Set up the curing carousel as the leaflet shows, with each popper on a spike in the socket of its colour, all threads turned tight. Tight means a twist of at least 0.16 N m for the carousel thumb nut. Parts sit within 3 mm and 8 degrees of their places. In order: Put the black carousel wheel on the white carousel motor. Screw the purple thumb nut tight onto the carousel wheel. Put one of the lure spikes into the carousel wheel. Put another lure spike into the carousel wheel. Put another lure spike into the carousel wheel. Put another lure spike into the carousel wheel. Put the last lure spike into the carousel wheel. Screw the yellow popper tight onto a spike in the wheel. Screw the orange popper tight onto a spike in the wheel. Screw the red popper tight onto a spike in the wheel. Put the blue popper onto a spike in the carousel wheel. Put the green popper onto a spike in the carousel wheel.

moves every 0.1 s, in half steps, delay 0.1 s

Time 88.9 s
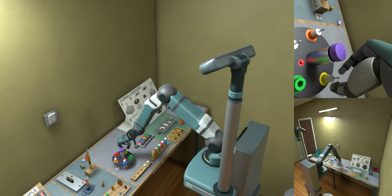C531 R452807609505594534401500516013t515528625i515567626m507544567e519685563

R514450490489510498500m500498504
R524466483489510498500
R538490473488510499500m499500502
R550510466487514498500
R563528458484518499500m500501501
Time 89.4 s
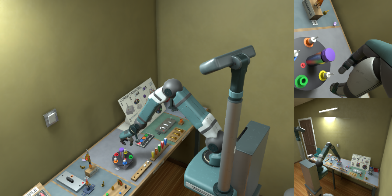C531 R459798604509597523403503525012t515527625i515567626m506541572e525675559

R570540451481522499500m500501501
R574542449480526501500m500501501
R573544450480528501500m500501501
R564550456482526502500m500501501
R551554465484524501500m500501501
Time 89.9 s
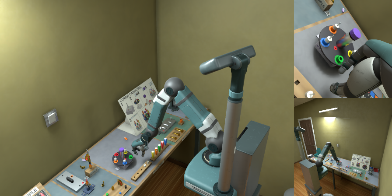C531 R476808591511599505410508543013t515527625i516567626m506543573e527673559

R535554478487520501500m500501501
R517552490492514502500
R507544497494508501500
R502534501
R499520502500500500500
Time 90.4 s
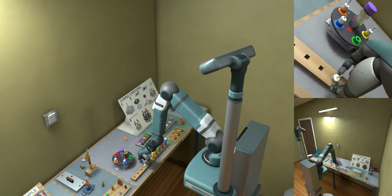C531 R484823585510599493418512557013t515527625i516567626m506544574e522681563

hold
hold
Rt500506500i500495500
hold
Rt500506500i500495500
Rt500505500i500494500
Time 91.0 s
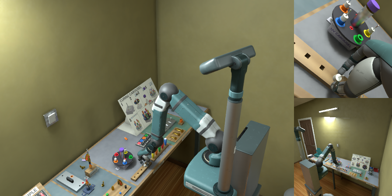C531 R483824585509599494418511557009t515530625i516564626m506544574e521683564

Rt500505500
Rt500501499i500498499
Rt501506498i501494498m500500499
Rt501510496i502489496m500500497
R503498499t501513496i502486495
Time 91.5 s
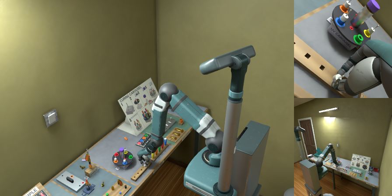C531 R483824585509599494418511556003t515534624i515560626m506544574e521683564

R503482499m500500497
R500462500m500500497
R493442503t501510497i502488496m500500497
R481432506500498500500t500506498i501493498m500500497
R460428516t501505499i501494499m500500497
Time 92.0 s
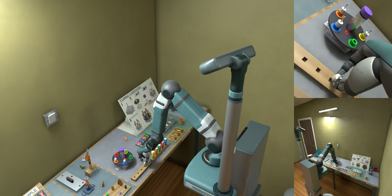C531 R484819585509599493418511556001t515536624i516559625m507544570e524677561

R440430524500498500500i501494498m500500497
R425438531500496500500m500500497
R416446534500496500500
R412450537500496500500
R412452537500496500500
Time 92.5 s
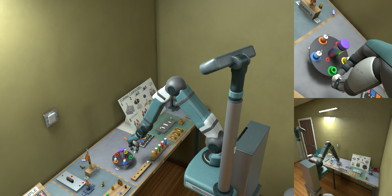C531 R469801591510599494417511554003t515534625i516559625m507544565e529670557

R416454534
R421460531502498501500
R433478527502498501500
R446500522
R457528517
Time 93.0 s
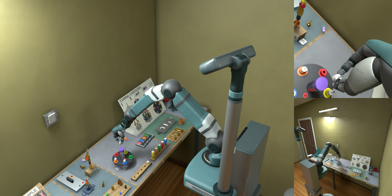C531 R445788601510599494415512552003t515534625i516559625m507544565e523676558

R467552513502498501500
R480568508t500507498
R489572505
R496560502
R500542500t501506498
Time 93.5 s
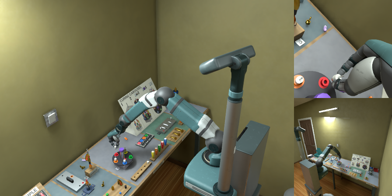C531 R437800604510599494414512551003t515535625i516559625m507544565e515689562

R503522499
hold
R500500500
hold
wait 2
R501508503
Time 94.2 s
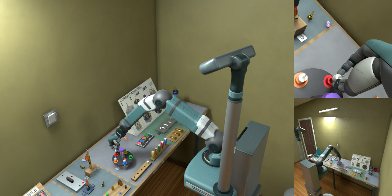C531 R437808605510599495414511551002t515535624i516560625m507544565e513692563

R501516503
R501520503
R501518503500502500500
hold
R500502500500500500500
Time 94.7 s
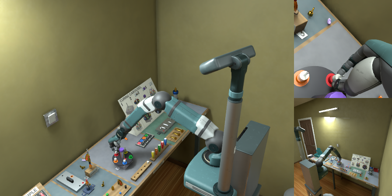C531 R437812605510599494415511551002t515535624i516560625m507544565e512695564

hold
hold
R500502500t500504499i500496499
Rt500501500i500499500
Rt500499500i500501500
